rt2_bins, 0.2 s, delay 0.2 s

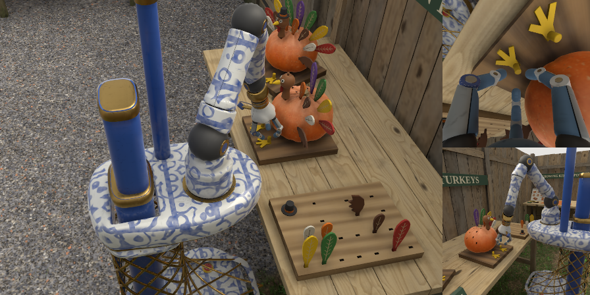R 342 292 86, 27 2 -96, 92 27 27, 38, tips 0 -27 146, 23 13 146, -24 14 146. Base. Camera -123 -958 1230, 16 72 -68, 98 -22 0

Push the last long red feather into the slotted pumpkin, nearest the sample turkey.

0 135 97 144 110 139 126 181 128 128 128 128 128 128 128 128 128 128 128 128
